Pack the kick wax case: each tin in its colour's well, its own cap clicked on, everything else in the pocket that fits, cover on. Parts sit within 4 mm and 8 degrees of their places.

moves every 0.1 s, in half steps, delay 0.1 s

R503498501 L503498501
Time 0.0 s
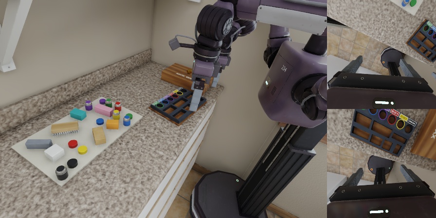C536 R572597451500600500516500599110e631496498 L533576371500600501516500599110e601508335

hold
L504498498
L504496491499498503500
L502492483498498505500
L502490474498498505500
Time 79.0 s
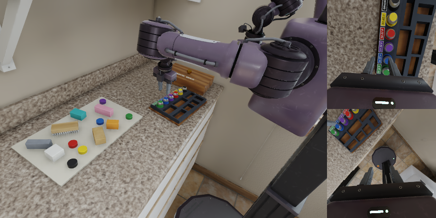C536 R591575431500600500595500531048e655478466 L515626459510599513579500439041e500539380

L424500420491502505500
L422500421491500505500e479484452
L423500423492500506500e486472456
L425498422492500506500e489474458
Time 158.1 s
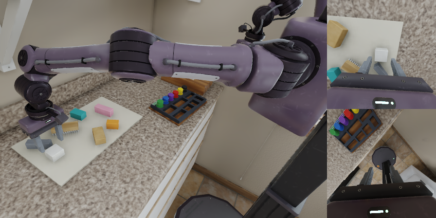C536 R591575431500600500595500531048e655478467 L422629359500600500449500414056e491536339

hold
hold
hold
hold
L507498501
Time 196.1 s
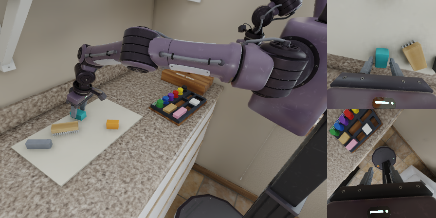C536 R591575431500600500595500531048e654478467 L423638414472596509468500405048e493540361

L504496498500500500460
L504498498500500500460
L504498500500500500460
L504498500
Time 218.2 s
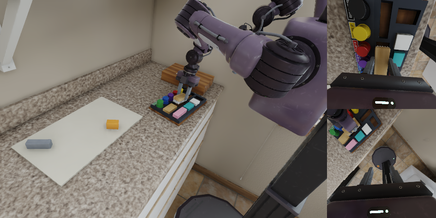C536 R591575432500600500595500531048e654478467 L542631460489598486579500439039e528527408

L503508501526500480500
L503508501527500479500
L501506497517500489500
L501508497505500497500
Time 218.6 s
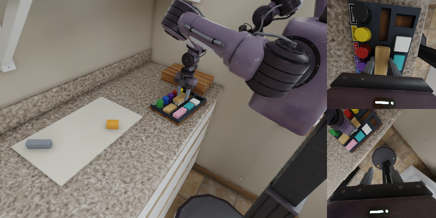C536 R591575431500600500595500531048e654478467 L542633461501600501579500439039e517528400

L504508498
L504510500
L504512498
L501510497
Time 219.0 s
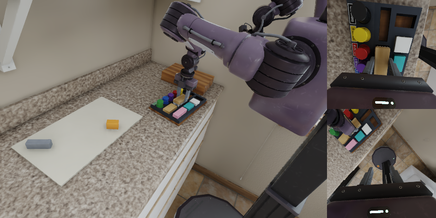C536 R591575432500600500595500531048e654478467 L543635461501600502579500439039e516529399

L498508496
L498508496
L500508496
L500506496
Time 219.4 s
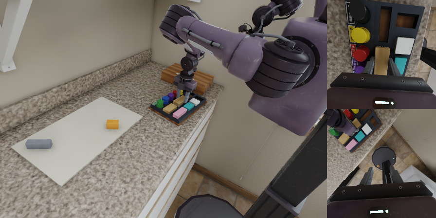C536 R591575432500600500595500531048e654478467 L542637461501600502579500439039e516531400

hold
hold
L500500496498500501510
L500500496498500501506
hold
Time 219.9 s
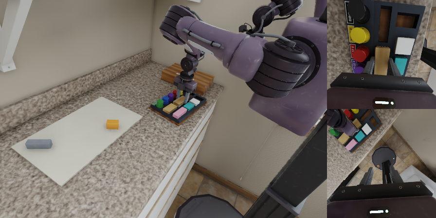C536 R591575432500600500595500531048e654478467 L543638461501600502579500439039e516531400

hold
hold
hold
hold
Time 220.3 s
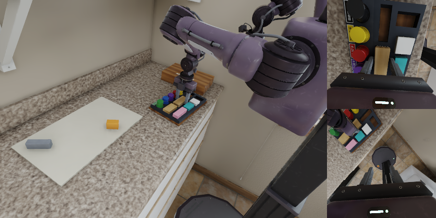C536 R591575432500600500595500531048e654478467 L542638461501600502579500439045e516532400

hold
hold
L499476498e503484501
L495454496e493468490
L475442477502496499500e475460470
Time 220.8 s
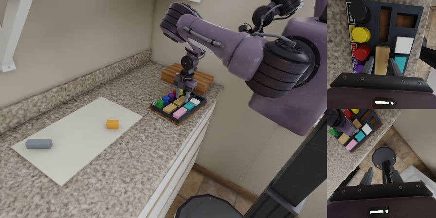C536 R591575432500600500595500531048e654478467 L542634461501600502579500439045e516530400

L450442456502490499503
L429458442504482498500
L416482434504476495505
L412496431504474495500
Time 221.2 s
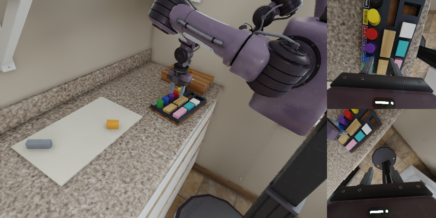C536 R591575432500600500595500531048e654478467 L530624452502600504585501447045e507522388

L413500433504474498503e458496416
L416502434504476498500
L416500434504476498503
L415500432504474498500
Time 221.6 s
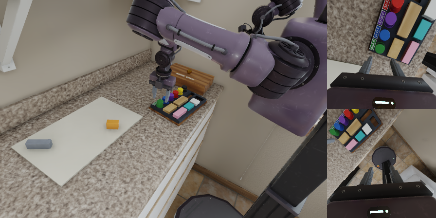C536 R591575431500600500595500531048e655478466 L510625437503600508593500465056e497522368

L416502434504474500500e483504421
L415502432504476500500e490504424
L414500435504476500504e494508429
L414500435504474500500e498518431
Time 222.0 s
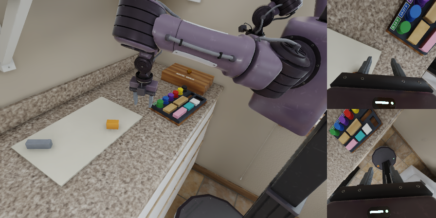C536 R591575431500600500595500531048e654478467 L490625422502599512599500484060e492523349

L415500436504474500500e501524432
L416504435504474500500
L420508438504476500500
L442514454503484501500
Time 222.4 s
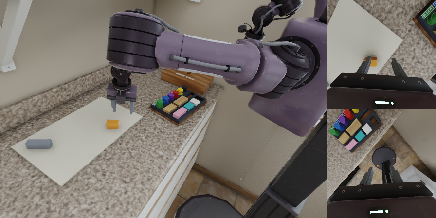C536 R591575431500600500595500531048e654478467 L471626408500599516600500504060e493528333

L465518473501492502503
L485512488
hold
hold
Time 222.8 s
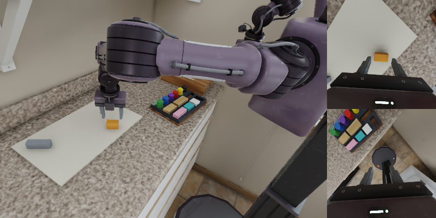C536 R591575431500600500595500531048e655478467 L463629402499598517600500509060e493530328

hold
hold
hold
L502498499
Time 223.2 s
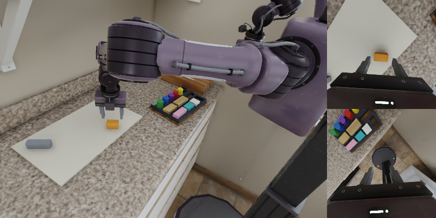C536 R591575431500600500595500531048e655478467 L463629402498599517600500509063e493530328

hold
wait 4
L505498502
hold
L505496502
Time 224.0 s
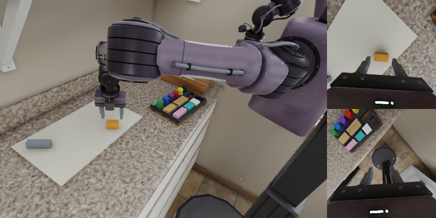C536 R591575431500600500595500531048e655478467 L463629402498599517600500509063e493530328

hold
hold
L502518499
L502536499
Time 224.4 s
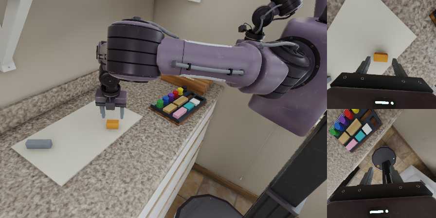C536 R591575431500600500595500531048e655478467 L464629403498599517600500509063e493530329

L502538499
L503532501
L504518498
L504504498
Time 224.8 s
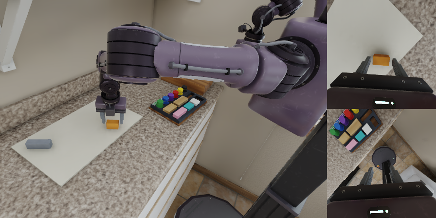C536 R591575431500600500595500531048e654478467 L463637403499599517600500509063e493533331

hold
L504498500500500500460
L503498501500500500460
L502498499500500500460
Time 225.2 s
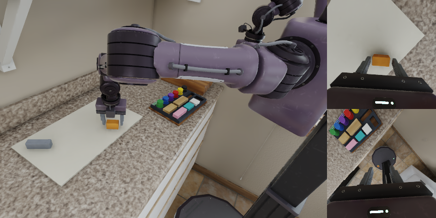C536 R591575431500600500595500531048e655478467 L463638403498599517600500509063e492533331

L502498499500500500460
L504498498500500500490
L504498500500500500490
L504498500500500500490
hold
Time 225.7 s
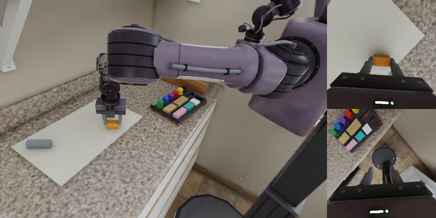C536 R591575431500600500595500531048e654478467 L463638403499599517600500509049e492533331

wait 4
L502476499
L505452502
L524434517501504502500
L548430531500508500500
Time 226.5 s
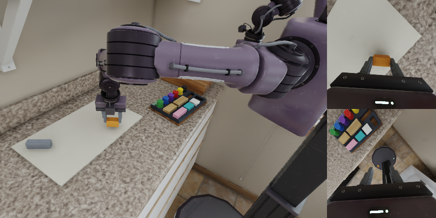C536 R591575431500600500595500531048e655478467 L463633403499598517600500509049e493532329

L571448544500512500500
L586472557500516500500e494486537
L591488561500520500500e494486553
L592496563500520500500e494490557
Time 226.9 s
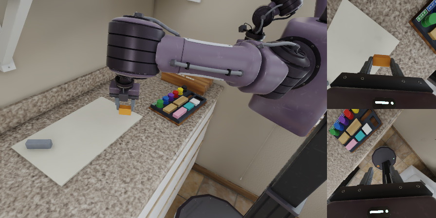C536 R591575431500600500595500531048e654478467 L478622412500598518600500500049e493528332

L592500560500518500500e496496561
L595498561500518500500e499496571
L595496561500520500500e502498578
L593496562500520500500e506498580
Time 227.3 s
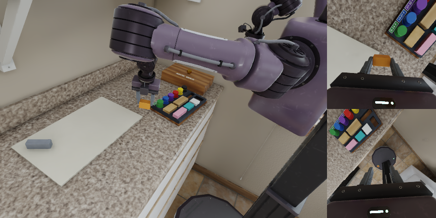C536 R591575431500600500595500531048e654478467 L498622426502599517599500485049e492526345

L592500560502520499500e511500578
L591498561502518499500e518498581
L592498560500518500500
L592498560500520500500
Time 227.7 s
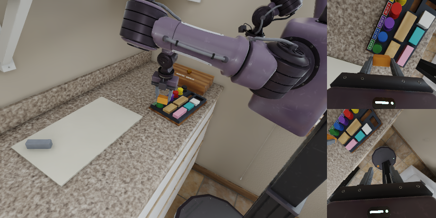C536 R591576431500600500595500531048e655478466 L518622440505598517596500471049e494526362

L592498560500520500500
L591496561500518500500e543500586
L591498558502518499500
L591498558502518499500
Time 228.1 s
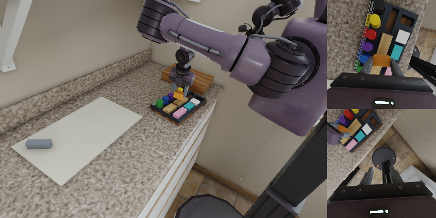C536 R591575431500600500595500531048e654478466 L538622454507599515590500457049e502526382

L591500558500518500500
L590504559500518500500e569508577
L585516555502518499500e568510566
L575528549503514501500
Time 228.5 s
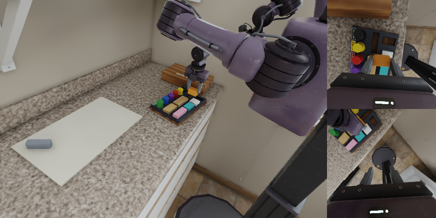C536 R591575432500600500595500531048e654478466 L559623467510599514583499444049e516528399

L547538530502508499500
L519538510
L502522499
L497506495501500502500
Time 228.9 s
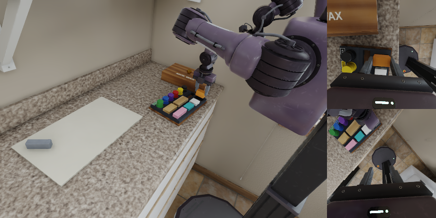C536 R591576432500600500595500531048e654478467 L570631475511598513579500439049e526533407

hold
L501498497500500500500
hold
hold
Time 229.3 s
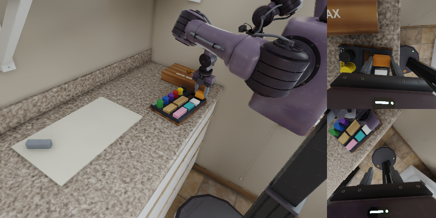C536 R591575431500600500595500531048e654478467 L570632475510599514579500439049e526534407

hold
hold
hold
hold
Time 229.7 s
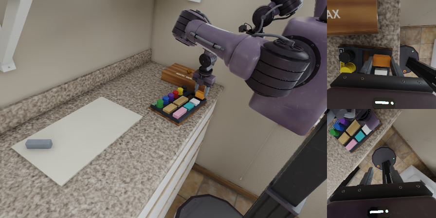C536 R591575432500600500595500531048e654478467 L570632475511599514579500439049e526534407

L500498496
L497498495
hold
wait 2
L500500496
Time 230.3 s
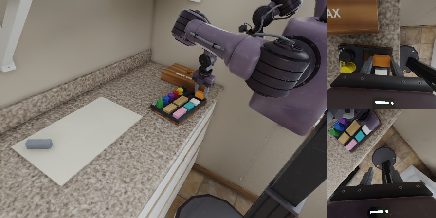C536 R591575432500600500595500531048e654478467 L570632475511599514579500439049e526534407

L500504496
L500508496
L501508497
L501508497
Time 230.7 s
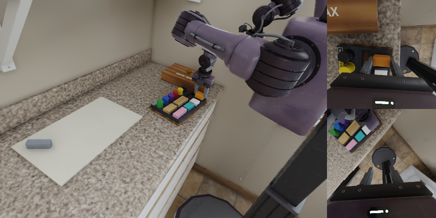C536 R591575432500600500595500531048e654478467 L570633474511599514579500439049e526534407

L499508498
L499508498
L500508496
L500508496
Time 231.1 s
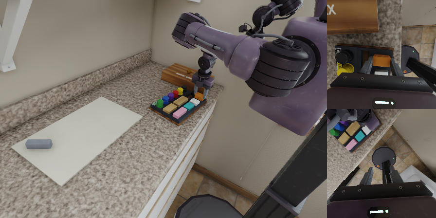C536 R591575432500600500595500531048e654478467 L570635475511599514579500439049e526536407

L500508496
L501508497
L501508497
hold
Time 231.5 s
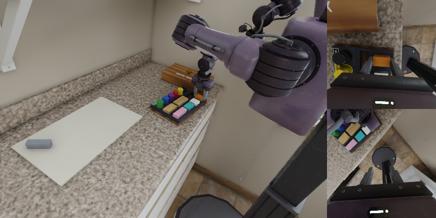C536 R591575432500600500595500531048e654478467 L570637475511599514579500439049e526537408

L498502496
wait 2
L501498497500500500510
L501498497500500500507
hold
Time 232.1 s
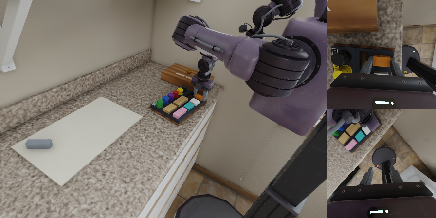C536 R591575432500600500595500531048e654478467 L570638475511599514579500439049e527538408

hold
hold
L498498496
hold
hold
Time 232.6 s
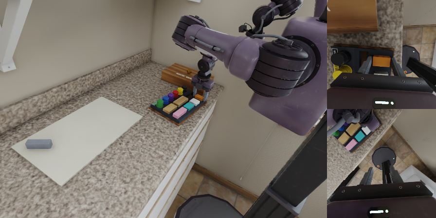C536 R591575432500600500595500531048e654478467 L570638475511598514579500439056e527538408

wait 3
L501482497
L501460497
L500438496e497462495
L502424495
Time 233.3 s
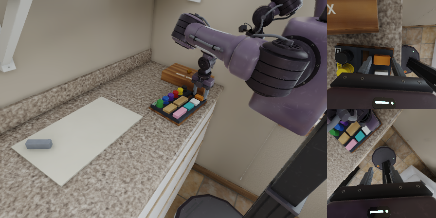C536 R591575432500600500595500531048e654478467 L569634475511598514579500439056e526536407

L501432497
L501452497
L501476497
hold
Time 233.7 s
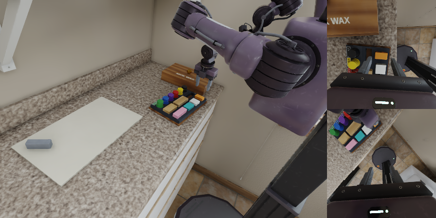C536 R591575432500600500595500531048e654478467 L570620475511598514579500439056e524528406

hold
hold
B500500499
B502496489
B504491472
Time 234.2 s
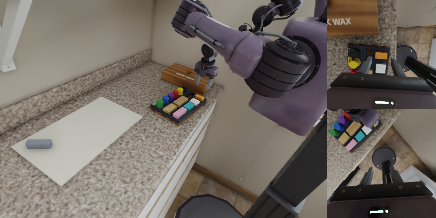C536 R591575432500600500595500531048e654478467 L570619475511598514579500439056e524527406

L503500501 B506486456
R507500505498500501500 B507483448
B507483450
B505486460
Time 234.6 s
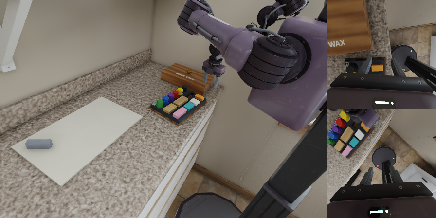C536 R601575440500600500598500520048e669478467 L585619485513598512571500430056e532527422

B503492477
hold
hold
hold
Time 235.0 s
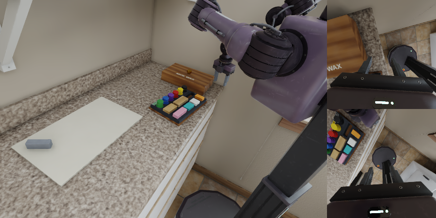C536 R611575446499600500599501512048e678478467 L598620492513599511565500424056e538527433

hold
hold
hold
hold
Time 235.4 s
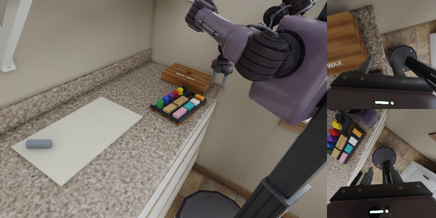C536 R608575445500600500599500512048e678478467 L596619491513598511565500424056e539527433

hold
hold
hold
L483500484500502500500
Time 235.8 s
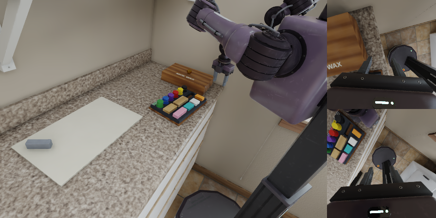C536 R609575445500600500599500512048e678478467 L597619491513599511565500424056e539527433

L463500472498502501500
L437498456497504504500
L416498443496508505497
L405500435496508505500e435482453
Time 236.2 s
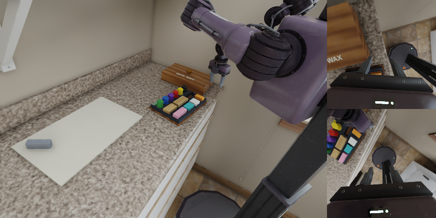C536 R609575445500600500599500512048e678478467 L589620486512599510564500423056e531526429

L405500435497508506500
L410500436497508506497
L410500436496508505500
L408500437494508505500
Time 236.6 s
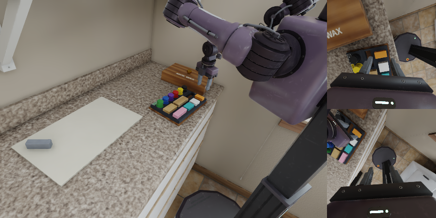C536 R609575445500600500599500512048e678478467 L568620472509599507559500419052e516523417

L408498437495508507500e457484439
L408500437497508506500e458484432
L408500437497508506497e461490430
L408500437497508506500e468490431
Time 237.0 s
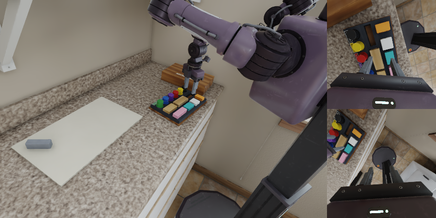C536 R609575445500600500599500512048e678478467 L547620459505600503554500416052e504520401

L408498437497508506500
L408498437497508506500
L408500437495508507500
L411500438495508507500
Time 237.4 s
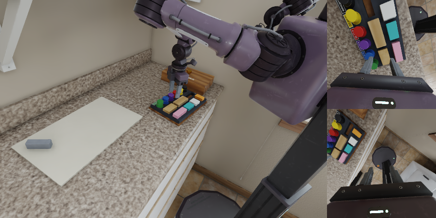C536 R609575445500600500599500512048e678478467 L526620445500600501548501412049e497519384

L409500439497508506496e489502431
L409500439497508506500e493504434
L409498439497508508495e496508437
L412498440497508508500e497520434
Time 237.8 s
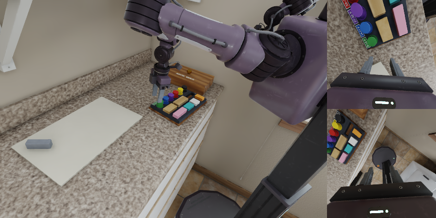C536 R609575445500600500599500512048e678478467 L505620431496600498542500409049e494520367

L412498440497508506500e499530437
L411500438497508506500
L409500439497508508500
L409498439497508508500
